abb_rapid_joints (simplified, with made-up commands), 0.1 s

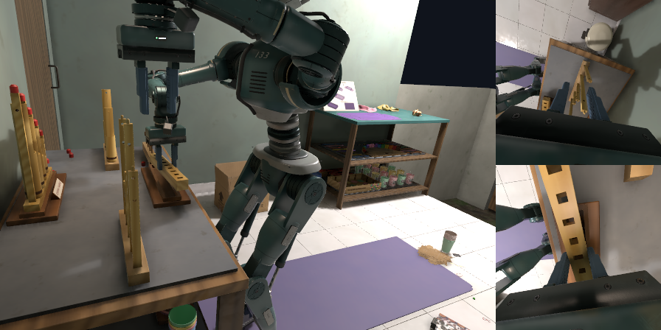R joints 73 18 -87 100 -105 89 -8, 396 -4 109, -1 3 -100, 100 0 -1, 34. L joints 108 50 -88 67 -84 109 -71, 529 377 360, -1 -1 -100, 100 -1 -1, 34. Torso joints 429. Base. Camera 681 911 456, -51 -80 -33, -86 51 8
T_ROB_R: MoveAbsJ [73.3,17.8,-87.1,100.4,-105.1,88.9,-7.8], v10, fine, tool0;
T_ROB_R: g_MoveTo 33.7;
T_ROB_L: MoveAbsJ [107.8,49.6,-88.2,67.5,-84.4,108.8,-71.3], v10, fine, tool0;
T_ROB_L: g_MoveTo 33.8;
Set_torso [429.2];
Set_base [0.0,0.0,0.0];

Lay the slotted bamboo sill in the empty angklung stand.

T_ROB_R: MoveAbsJ [73.4,17.6,-87.1,100.3,-105.0,89.1,-7.7], v300, fine, tool0;
T_ROB_R: g_MoveTo 0.0;
T_ROB_L: MoveAbsJ [107.8,49.8,-88.2,67.6,-84.5,108.7,-71.4], v400, fine, tool0;
Set_base [-2.4,-15.0,-4.8];
